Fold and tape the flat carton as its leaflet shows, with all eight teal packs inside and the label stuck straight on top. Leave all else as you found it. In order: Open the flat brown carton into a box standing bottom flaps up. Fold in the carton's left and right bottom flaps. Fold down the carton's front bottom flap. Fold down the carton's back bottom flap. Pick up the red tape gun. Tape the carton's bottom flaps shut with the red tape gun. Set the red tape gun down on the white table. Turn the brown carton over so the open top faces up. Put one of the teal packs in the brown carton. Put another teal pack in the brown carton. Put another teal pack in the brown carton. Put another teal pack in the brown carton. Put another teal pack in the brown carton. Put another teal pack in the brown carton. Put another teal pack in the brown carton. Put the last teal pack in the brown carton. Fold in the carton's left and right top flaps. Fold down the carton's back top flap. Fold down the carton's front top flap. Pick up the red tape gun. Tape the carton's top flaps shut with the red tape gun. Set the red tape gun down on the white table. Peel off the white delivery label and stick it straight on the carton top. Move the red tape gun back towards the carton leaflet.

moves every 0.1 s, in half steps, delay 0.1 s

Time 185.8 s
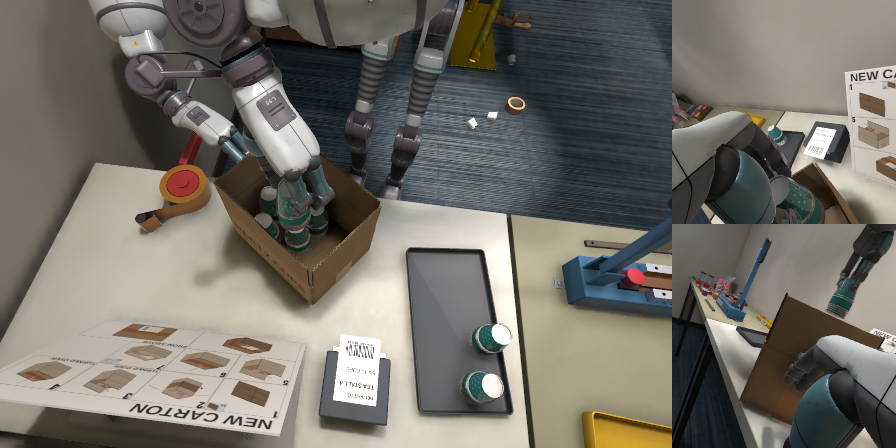C563 R455679379541589482561459432110t522493653i530623655m506624654e395576491 L490618320501600497429503571036t521470653i530413655m505413654e581541361

L497556492
L495606485e485562494
L497636481e478574496
L499634480e478574500
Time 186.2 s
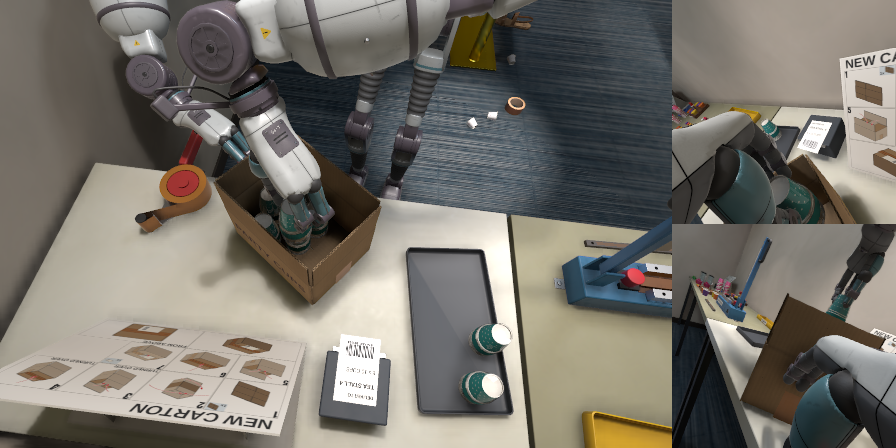C563 R455679379541589482561459432110t522493653i530623655m506624654e395577491 L490632318501600497429503571036t521470653i530413655m505413654e579548360

L501630487e479574505
L501628496e478576506
L499616502e480570507
L499598502e484560507
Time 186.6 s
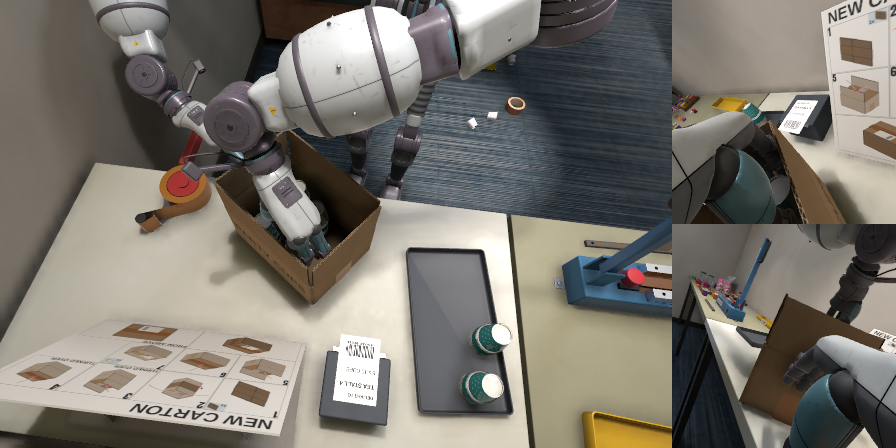C563 R455679379541589482561459432110t522493653i530623655m506624654e395576491 L490659316501600497429503571036t521470653i530413655m505413654e575563361

L500570500e489542506
L500552500t501494499i500504499e491532507
L500528500t500498500i500501500m500501500e494518504
L502512501500498500500t500501500i500499500m500499500
